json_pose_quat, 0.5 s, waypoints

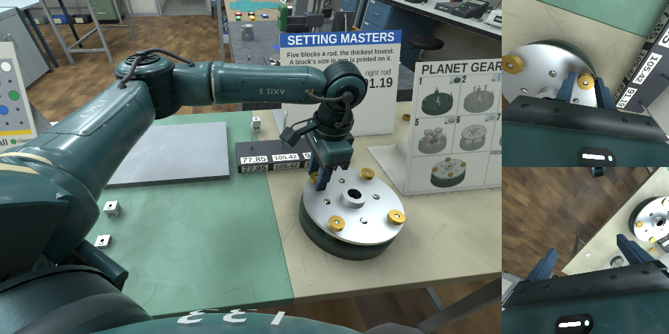R 382 -291 334, 0 0 -100, 0 100 0, 110. L 486 102 77, 1 0 -100, 78 63 1, 37. Base. Head 30 43. Camera 101 42 451, 63 37 -69, 51 -86 0
{"right": {"position": [0.382, -0.291, 0.334], "rotation": [0.000, 0.000, 1.000, 0.000], "gripper": 0.110}, "left": {"position": [0.486, 0.102, 0.077], "rotation": [0.003, 0.429, 0.903, 0.002], "gripper": 0.037}, "base": [0.000, 0.000, 0.000], "head": [0.532, 0.756]}

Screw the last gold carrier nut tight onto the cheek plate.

{"left": {"position": [0.486, 0.103, 0.076], "rotation": [0.002, 0.201, 0.980, 0.004]}, "head": [0.531, 0.755]}
